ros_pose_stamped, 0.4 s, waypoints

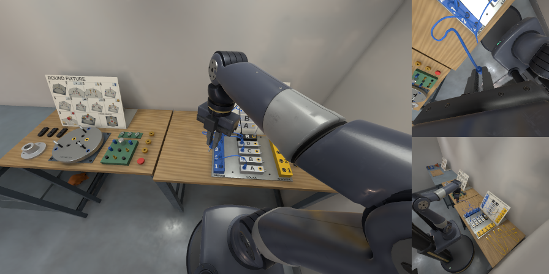R 290 154 297, -16 11 -98, -53 -85 -1, 12. Base. Camera 16 158 662, 63 4 -78, 6 -100 0
pose: {position: {x: 0.2902, y: 0.1536, z: 0.2970}, orientation: {x: -0.957, y: 0.274, z: 0.093, w: 0.030}}
gripper: {position: 0.0118}
base: {forward: 0.0000, left: 0.0000, turn_left: 0.000}

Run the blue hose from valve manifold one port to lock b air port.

pose: {position: {x: 0.2826, y: 0.0961, z: 0.2952}, orientation: {x: -0.998, y: -0.008, z: 0.057, w: -0.003}}
gripper: {position: 0.0000}
